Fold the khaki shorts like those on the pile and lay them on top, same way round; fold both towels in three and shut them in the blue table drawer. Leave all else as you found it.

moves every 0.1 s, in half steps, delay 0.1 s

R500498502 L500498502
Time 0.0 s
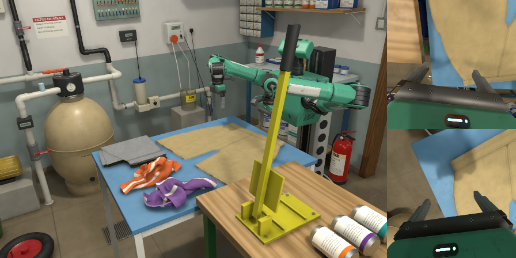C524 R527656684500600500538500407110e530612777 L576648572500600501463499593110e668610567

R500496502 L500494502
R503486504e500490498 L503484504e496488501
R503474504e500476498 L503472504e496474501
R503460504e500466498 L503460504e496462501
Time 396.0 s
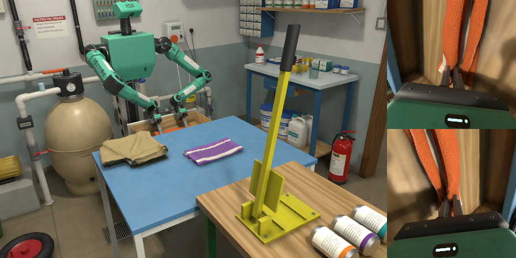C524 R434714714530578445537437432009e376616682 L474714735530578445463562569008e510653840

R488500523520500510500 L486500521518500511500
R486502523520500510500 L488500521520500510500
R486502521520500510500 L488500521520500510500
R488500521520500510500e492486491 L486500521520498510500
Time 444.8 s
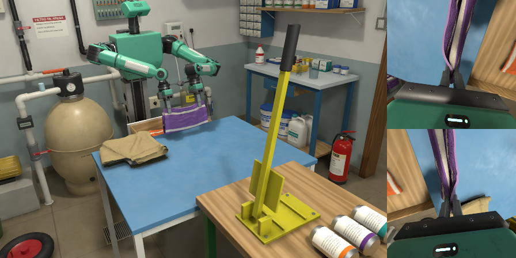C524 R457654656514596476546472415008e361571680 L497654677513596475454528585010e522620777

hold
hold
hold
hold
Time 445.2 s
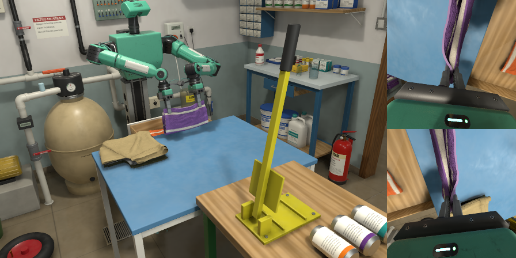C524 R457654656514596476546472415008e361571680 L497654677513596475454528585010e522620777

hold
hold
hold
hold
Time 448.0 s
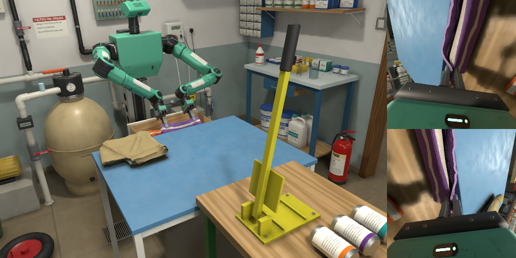C524 R449689682533574441535432436008e367590680 L488689704533574441465568564009e527643810

hold
hold
hold
hold
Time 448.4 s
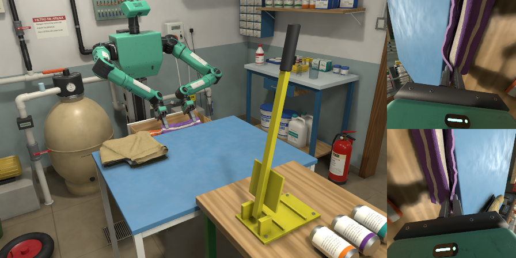C524 R449690682533573441535432436008e367591680 L488690704533573440465568564009e527643810

hold
hold
hold
hold
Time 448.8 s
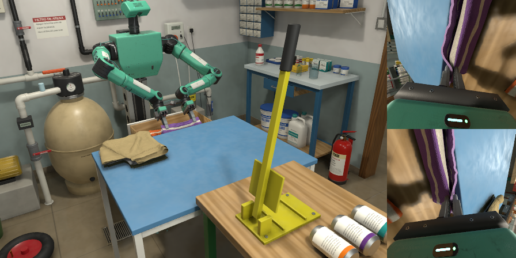C524 R449690682533573441535432436008e366591680 L488690704533573440465568564009e527643810

hold
hold
hold
hold
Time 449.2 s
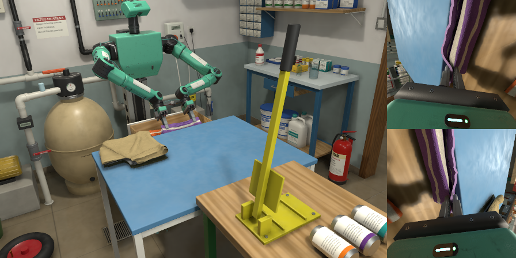C524 R449690682533573441535432436008e366591680 L488690704533573440465568564009e527643810

hold
hold
hold
hold
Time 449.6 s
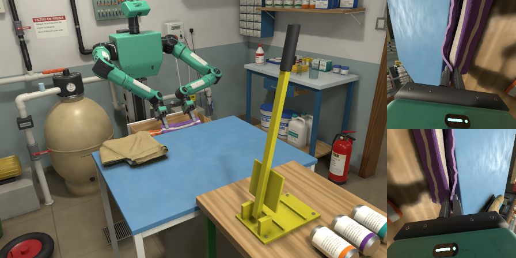C524 R449690682533573441535432436008e366591680 L488690704533573440465568564009e527643810

hold
R501500496 L501502496
R504506489 L504506491
R504516489 L504516491
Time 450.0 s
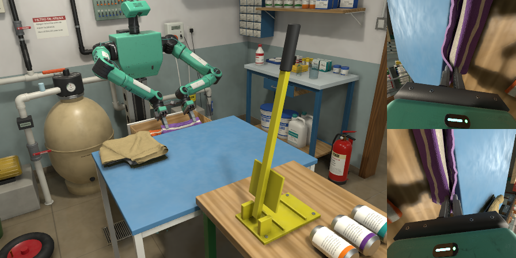C524 R449690682533573440535432436008e367591680 L489690703533573440465568564009e527643810

R501524496 L503524495500500500500
R495526507500500500500 L495526507502500502500
R489524518502500502500 L489522518
R484520524 L486520523502500502500
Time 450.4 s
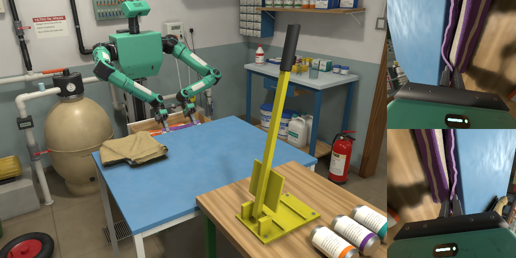C524 R450695681533574441536432436008e367595681 L489695702532574441464567565009e526644810

R483520526502500502500 L487520525
R485522526504500501500 L485520526504500501500
R486522523504502501500 L486522523504500501500
R486522523504500501500 L486522523504500501500
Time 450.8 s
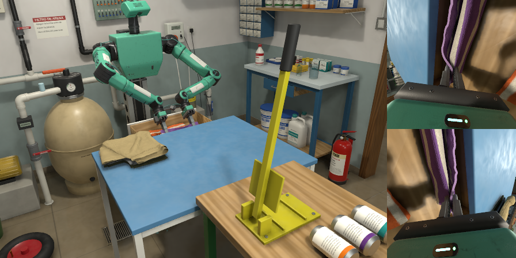C524 R447699686532575443536434434008e367598681 L486700707532575443463566566009e525647813

R486522523505500503500e509512504 L486524523504500501500
R486524523 L486522523505500503500
R488524523503500504500 L486522523505500503500
R488526521505500503500 L488524521505502503500
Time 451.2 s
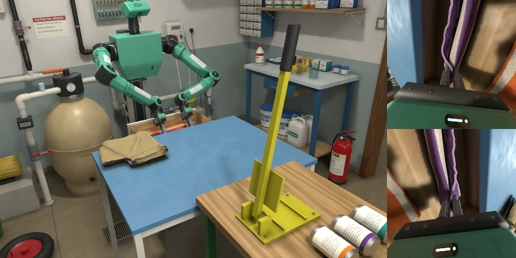C524 R444705690530578445537437432008e368602682 L484705712530578445462563568009e524649815

R488526519507500503500 L488526519507502503500
R488528519507500503500 L489528518507500503500
R489526518507500505500 L489526518507500503500
R493518514507500503500 L493518514507500503500e499500496
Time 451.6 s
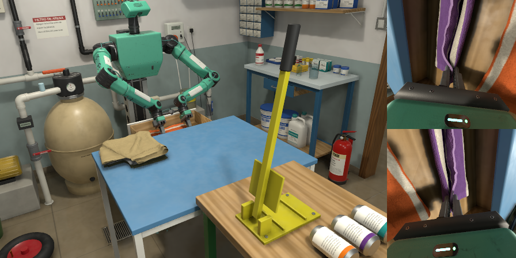C524 R442712695528581448539441429008e368607683 L481712716528581449461559571009e523651817

R495510507504500501500 L495510507505500503500e501496494
R495506505502500502500 L497506505
R497504505 L497506505
R496502503
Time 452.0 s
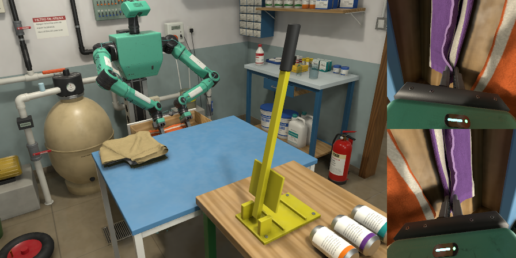C524 R441714696527583451540444427008e368608683 L481714718527583451460556573009e523651817

hold
hold
hold
R498500502500500500507
R498502502500500500510 L496500503500500500510
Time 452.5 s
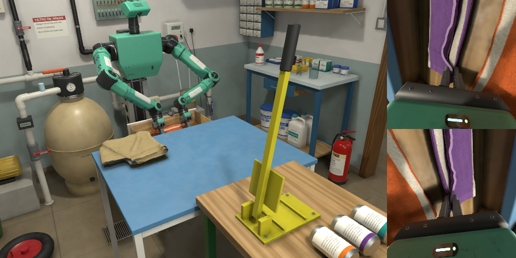C524 R441715697527583451540444427008e368608683 L481715718527583451460556573009e523651817

R497502505500500500508 L495502505500500500507
R495500507500500500509 L493502507500500500509
R494498511 L494498511
R491496516502500500507 L491496516502500502507
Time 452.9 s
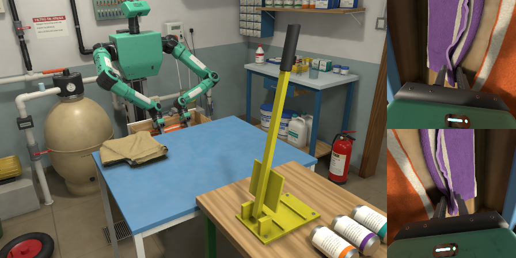C524 R440715698527583451540444427027e368609683 L480715719527583451460556573027e523651817

R488492521502500502500 L488492521
R484488524504500501503e502488498 L484488524502500502504
R485486526504500501500e502488498 L485486526504500501500
R487484525505500503504 L486484523507500503503
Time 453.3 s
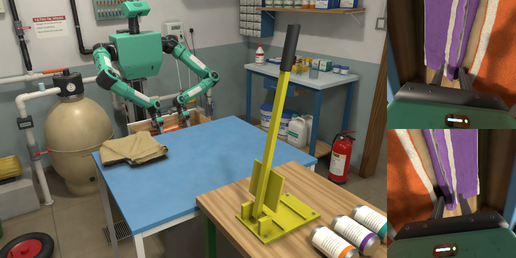C524 R438714702526584453540446426036e368608683 L477714724526584452460554574037e523651819

R488480523507500505500 L488480521507500503500
R489474518507500505500 L489474518507498503500
R491472516511500506500 L491472516511498506500
R492472512516500507503 L490472512514500509503
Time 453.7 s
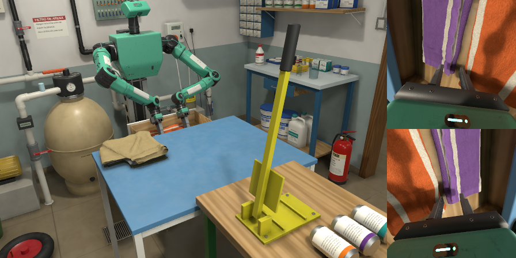C524 R435709707523588458542453423040e367603682 L475708728523588458458548577040e525649819

R494472509516500507500 L494472509516500509500
R494472509514500507500 L494470509514500507500
R496470509514500507500 L493468507514500507500
R495468507511500506500 L495470507511500506500
